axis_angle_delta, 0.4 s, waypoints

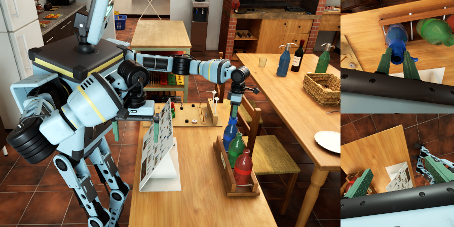R 422 -299 444, 0 -1 -100, -94 -34 0, 110. L 641 318 250, 1 -1 -100, 3 -100 1, 24. Base. Camera 771 -914 941, -31 81 -50, 93 37 2

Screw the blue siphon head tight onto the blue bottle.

right position: -0.2 0.0 0.1; rotation: -0.32 -0.94 -0.05 0.1
left position: -0.3 0.2 0.0; rotation: 0.01 0.00 -1.00 48.5; gripper: 0.0
base: 0.0 0.0 0.0
